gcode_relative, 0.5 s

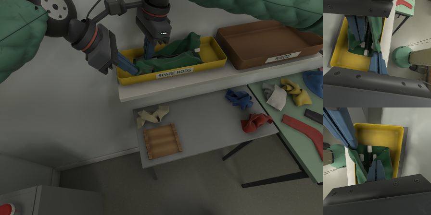R 810 179 429, -1 24 -97, 96 29 6, 2. L 748 233 441, 1 -56 -83, -100 -2 0, 2. Base. Camera 417 211 748, 52 -9 -85, -21 -98 -3

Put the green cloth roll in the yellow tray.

T1 G91 G1 X13.4 Y3.5 Z19.4 A3.2 B-8.3 C-7.0 S2.6
T2 G91 G1 X-0.1 Y0.1 Z0.0 A0.0 B0.0 C0.0 S0.0
